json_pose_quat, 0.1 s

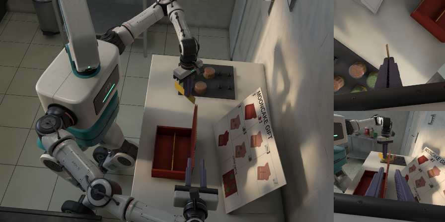R 554 -180 275, -25 93 -26, 97 26 0, 30. L 407 242 110, 9 -4 -99, -48 -88 -1, 2. Base. Camera 613 -734 1256, -18 58 -79, 94 34 4
{"right": {"position": [0.554, -0.180, 0.275], "rotation": [0.484, -0.483, -0.629, -0.371], "gripper": 0.030}, "left": {"position": [0.407, 0.242, 0.110], "rotation": [0.007, 0.967, -0.250, 0.050], "gripper": 0.002}, "base": [0.000, 0.000, 0.000]}

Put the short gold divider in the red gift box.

{"left": {"position": [0.392, 0.199, 0.110], "rotation": [0.008, 0.984, -0.173, 0.048], "gripper": 0.000}}
